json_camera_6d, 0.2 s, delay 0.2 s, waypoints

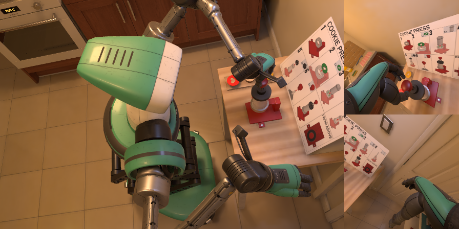R 275 174 814, 18 43 88, 98 -16 -12, 96, tips 15 -12 123, 21 106 124, 4 106 125, -13 107 122, -28 104 102. L 311 -125 1080, 19 42 89, -55 79 -25, 35, tips 15 -20 124, 24 -69 126, 6 -71 126, -11 -43 56, -22 -42 51. Base. Camera 1224, -18 -43 -88
{"right": {"position": [0.275, 0.174, 0.814], "rotation": [-0.095, -0.887, 0.453, 0.980, -0.164, -0.116], "gripper": 0.096, "thumb": [0.015, -0.012, 0.123], "index": [0.021, 0.106, 0.124], "middle": [0.004, 0.106, 0.125], "ring": [-0.013, 0.107, 0.122], "little": [-0.028, 0.104, 0.102]}, "left": {"position": [0.311, -0.125, 1.080], "rotation": [0.813, 0.442, -0.378, -0.551, 0.795, -0.254], "gripper": 0.035, "thumb": [0.015, -0.020, 0.124], "index": [0.024, -0.069, 0.126], "middle": [0.006, -0.071, 0.126], "ring": [-0.011, -0.043, 0.056], "little": [-0.022, -0.042, 0.051]}, "base": [0.000, 0.000, 0.000]}

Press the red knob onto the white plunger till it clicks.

{"right": {"position": [0.274, 0.175, 0.814], "rotation": [-0.094, -0.887, 0.452, 0.980, -0.163, -0.116], "gripper": 0.096, "thumb": [0.015, -0.012, 0.123], "index": [0.021, 0.106, 0.124], "middle": [0.004, 0.106, 0.125], "ring": [-0.013, 0.107, 0.122], "little": [-0.028, 0.104, 0.102]}, "left": {"position": [0.255, -0.129, 1.048], "rotation": [0.815, 0.438, -0.379, -0.548, 0.796, -0.257], "gripper": 0.049, "thumb": [0.015, -0.014, 0.124], "index": [0.024, -0.078, 0.126], "middle": [0.006, -0.078, 0.126], "ring": [-0.010, -0.040, 0.063], "little": [-0.022, -0.040, 0.055]}, "base": [0.000, 0.000, 0.000]}
